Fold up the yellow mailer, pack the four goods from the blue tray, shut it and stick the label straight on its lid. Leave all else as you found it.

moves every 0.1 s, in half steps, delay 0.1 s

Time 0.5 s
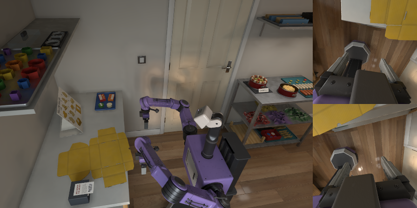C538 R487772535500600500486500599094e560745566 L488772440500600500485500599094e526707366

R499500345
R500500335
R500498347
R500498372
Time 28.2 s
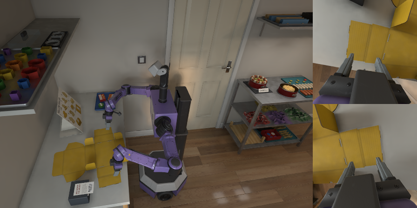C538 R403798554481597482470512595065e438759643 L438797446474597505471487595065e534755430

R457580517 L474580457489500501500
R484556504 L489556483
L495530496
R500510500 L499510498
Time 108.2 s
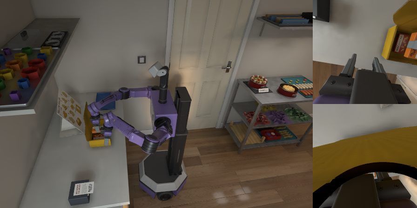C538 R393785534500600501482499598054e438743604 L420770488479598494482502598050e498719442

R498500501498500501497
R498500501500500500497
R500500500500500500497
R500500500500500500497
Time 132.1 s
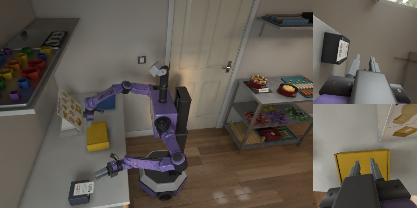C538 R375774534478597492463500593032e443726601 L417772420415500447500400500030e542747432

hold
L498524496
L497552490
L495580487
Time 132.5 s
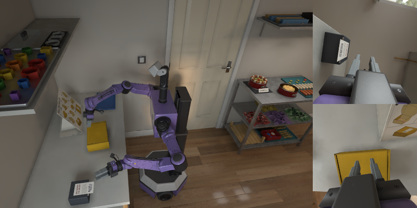C538 R376774534478597492463500593032e443726601 L417773420415500447500400500030e542747432

L495594482500498500500
L496594484
L494586485
L483560489
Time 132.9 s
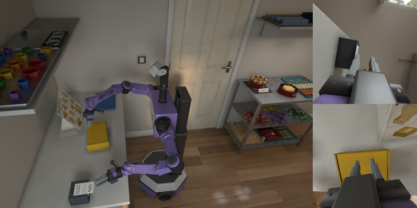C538 R375774534478597492463500593032e443726601 L416790417416499446501400500030e535750430

L469532490
L461510492
L459502493
L472498495
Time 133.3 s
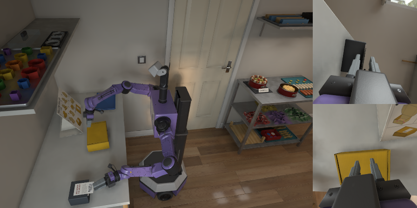C538 R375774534478597492463500593032e443726601 L410794415416499446501400500030e529753429

hold
hold
L498500501500500500494
hold
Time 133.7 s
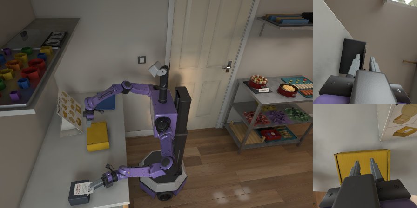C538 R375774534478597492463500593032e443726601 L409794415416500446500400500030e527753429

L500500500
hold
L502500499500500500476
hold
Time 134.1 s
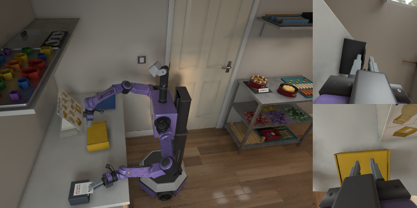C538 R375774534478597492463500593032e443726601 L409794415416500446500400500010e527753429

hold
hold
hold
hold
L509486504
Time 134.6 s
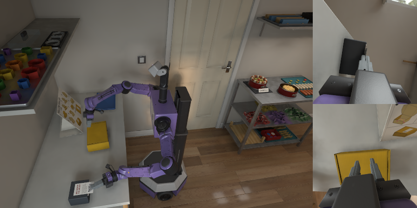C538 R375774534478597492463500593032e443726601 L409794415415500447500400500000e527753429

L519470505
L528444505
L527424515500500500500
L512428555
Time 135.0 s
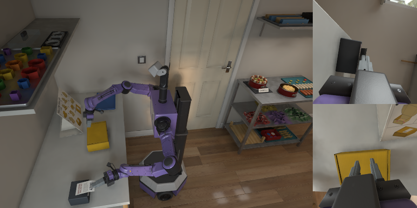C538 R375774534478597492463500593032e443726601 L412788416416500446500400500000e531752430

L496446605500498500500
L485468646
L480480666500496500500
L478488675500496500500e385540502
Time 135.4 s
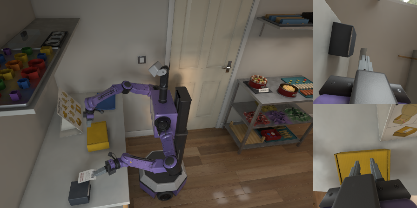C538 R376774534478597492463499593032e443726601 L411779433416500446500400500000e531751430

L480492678500496500500
L480498678500496500500
L479498676500496500500
L477502677500496500500e331558566
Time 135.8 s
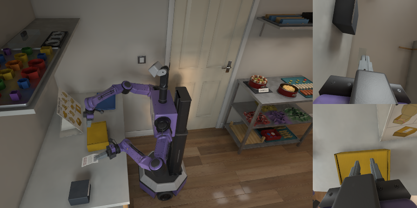C538 R375774534478597492463499593032e443726601 L408778462417500444500400500000e511758431

L478504679500496500500e330554589
L478506679502496499500e337550611
L481508680502496499500e352550630
L479510681e384582646
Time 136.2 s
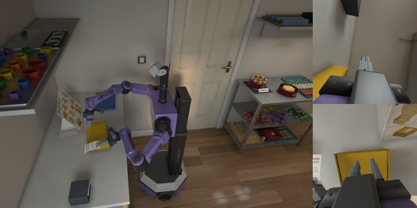C538 R375774534478597492463499593032e443726601 L404778491419499442500400501000e483767443

L480512683502498499500e425624665
L481512680502496499500e465652684
L482512670e496644694
L486510647500496500500e515612677
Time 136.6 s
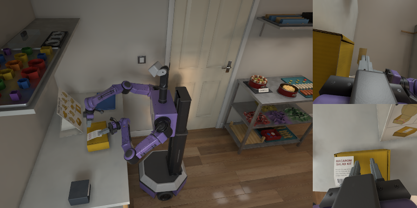C538 R375774534478597492463499593032e443726601 L400780525420500440500400499000e467791478

L490508618e522572643
L492504573498500501500e517538589
L496502534
hold
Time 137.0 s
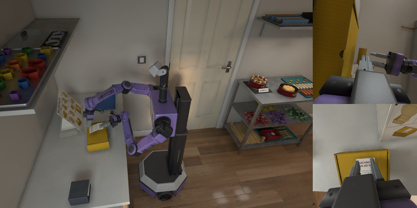C538 R375774534478597492463500593032e443726601 L398781540421500438500400500000e469800496

hold
hold
hold
R501528502 L503512501503500489500e512514509
R501558502 L504524500507500476500e523526521
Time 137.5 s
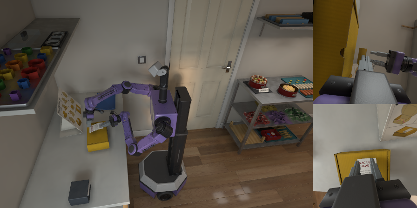C538 R375774534478597492463500593032e443726602 L398782541421500439500400500000e470801498

R504584503 L504534500509500467500e528530526
R504590503 L504534500509500467500
R504574503 L504524498506500478500
R501554502
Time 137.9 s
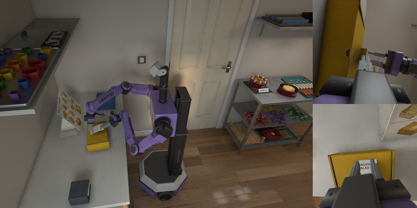C538 R376785534478597492463499593032e441729604 L399786540422514439485401496000e473804501

R501532502
R500522500
hold
R500508500
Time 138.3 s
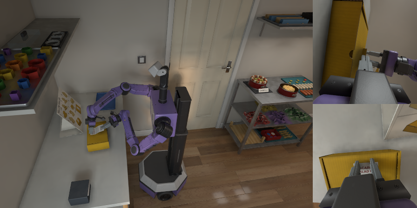C538 R376792534478597492463500593031e440731605 L399788540423519439480402494000e474805501

R500506500500500500497
hold
hold
hold
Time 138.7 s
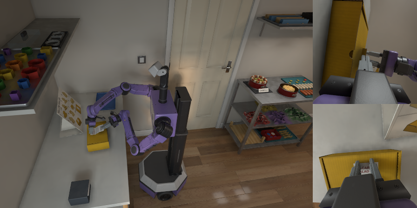C538 R376792534478597491463500593029e440731605 L399788540423519440480402494000e474805501

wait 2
L501500502500500500513
hold
L500502500
hold
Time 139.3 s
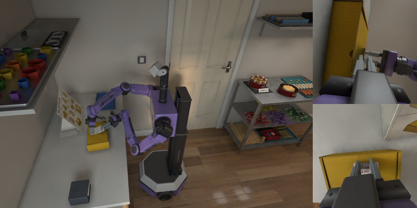C538 R376792534477597491463500593029e440732605 L399788540423519440480402494014e474805502

L505498502
L518496504
L538492511
L557490516e553538537
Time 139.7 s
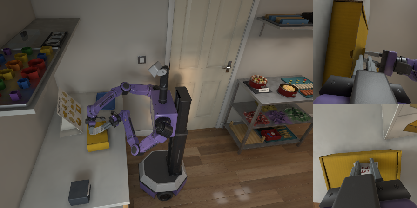C538 R376792534477597491463500593029e440731605 L400787541423519440480402494014e475806502

R503498501 L571484504500500500519e571548538
R511486503501500497500 L577478478
R530480509503500494500e498488517 L582470450500498500534
R554486516506500485500e498482526 L589460433
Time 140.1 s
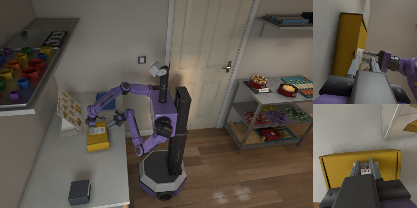C538 R376792535478597491463500593029e440731605 L411785541422520440480402494033e485813506

R559502515506500485500 L586458432498498501509
R541518512 L574460439
R520522507 L551470456
R505518502 L527484474
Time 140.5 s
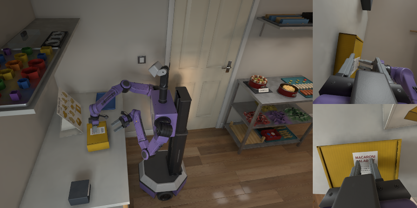C538 R385792537485599494463500593029e440728609 L426778530422519440480402494061e498819503

R505500502501500497500
R511482503503500496500 L504498498
R530478509504500491500
R554486516506500485500
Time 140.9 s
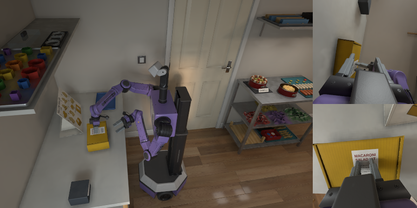C538 R386792537486599495463500593029e440728610 L428777528423519439480402495061e499820503

R560504517506500485500e499488523
R542520513e496500518
R519522505e496508509
R505516502
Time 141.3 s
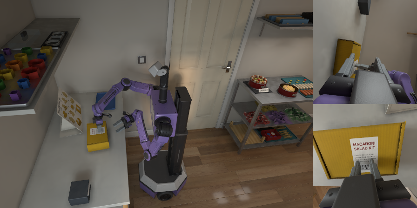C538 R395792540493600497463500593029e440726613 L428776528423519439480402495061e499820503

hold
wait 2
R500506500
R500508500
hold
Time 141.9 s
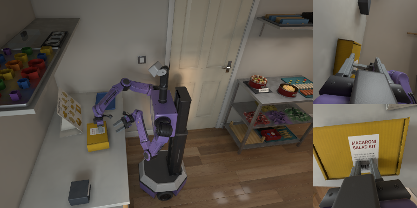C538 R395794540493600497463500593029e440726613 L428776528423519439480402495061e499820503

R500506500
R495494498
R485482497499500503500
R457480489496500509500
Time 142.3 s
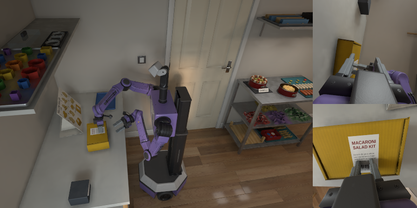C538 R395794540493600498463500593029e440726613 L428777528423519439480402495061e499820503

R437488482493500516500
R446508484494500515500
R467520491
R488518495
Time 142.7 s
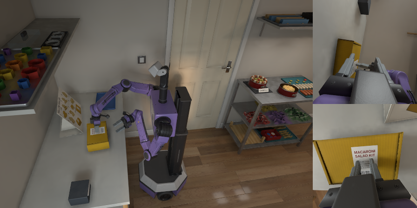C538 R387792538487599495463500593029e440728610 L428776528423519439480402495061e499820503

R497510499
hold
hold
R500482500500500500503e500498504
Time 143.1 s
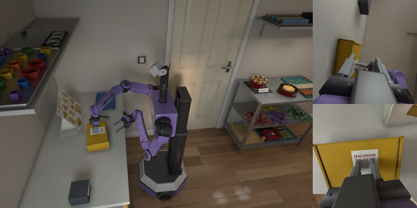C538 R385793537485599494463500593029e440728609 L428776528423519439480402495061e499820503

R499456507500500500512e503486510
R498422529e506466527
R499402556500500500512e509452550
R500400578e512448571
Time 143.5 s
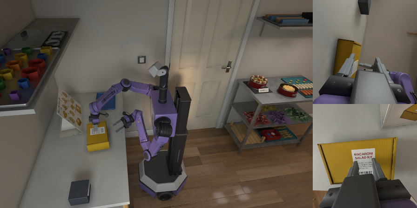C538 R385785540485599494464500593052e441726611 L428777527423519439480402495061e499820503

R498410592500500500507e512454580
R497428586
R499444572
R499464544
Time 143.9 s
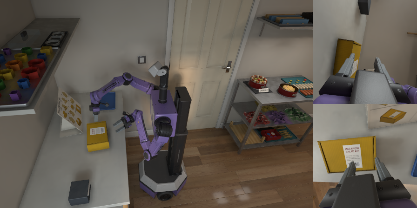C538 R385771554485599494463500593060e443718623 L428777528423519439480402495061e499820503

hold
hold
hold
hold
